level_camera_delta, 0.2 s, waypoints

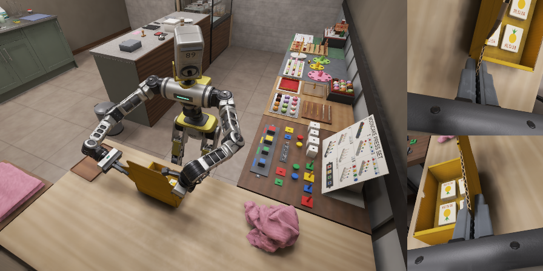R -356 777 568, 83 41 -37, -42 4 -90, 2. L -110 751 456, -37 91 20, 38 -4 92, 2. Base. Camera 1780, 0 69 72, 100 0 0

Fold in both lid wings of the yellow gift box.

R501501500500500500498 L499501500500500500498 B500500500
